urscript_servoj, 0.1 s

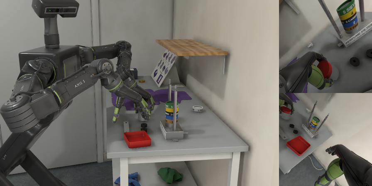R joints 60 72 -44 128 80 -74 21, 411 -241 174, 1 1 -100, 85 52 1, 96, tips 15 -12 123, 21 106 124, 4 106 125, -13 107 122, -28 104 102. L joints 97 53 -115 136 41 -83 106, 405 203 52, 2 2 -100, -97 -26 -2, 52, tips 15 -11 124, 24 -77 126, 6 -78 126, -10 -43 56, -22 -42 51. Torso joints 377. Base. Camera 598 -1274 558, -14 95 -27, 99 15 0
servoj([1.0473, 1.2565, -0.7689, 2.2290, 1.3989, -1.2870, 0.3656]) # right
rq_move(0) # right
set_thumb([0.015, -0.012, 0.123]) # right
set_index([0.021, 0.106, 0.124]) # right
set_middle([0.004, 0.106, 0.125]) # right
set_ring([-0.013, 0.107, 0.122]) # right
set_little([-0.028, 0.104, 0.102]) # right
servoj([1.6979, 0.9315, -2.0109, 2.3740, 0.7115, -1.4418, 1.8543]) # left
rq_move(117) # left
set_thumb([0.015, -0.011, 0.124]) # left
set_index([0.024, -0.077, 0.126]) # left
set_middle([0.006, -0.078, 0.126]) # left
set_ring([-0.010, -0.043, 0.056]) # left
set_little([-0.022, -0.042, 0.051]) # left
set_torso([0.377])
set_base([0.000, 0.000, 0.0000])

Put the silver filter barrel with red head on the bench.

servoj([1.6942, 0.9315, -2.0138, 2.3745, 0.7084, -1.4411, 1.8560]) # left
rq_move(101) # left
set_thumb([0.015, -0.007, 0.124]) # left
set_index([0.024, -0.081, 0.125]) # left
set_middle([0.006, -0.082, 0.126]) # left
set_little([-0.021, -0.041, 0.051]) # left
set_base([0.000, 0.000, -0.0001])
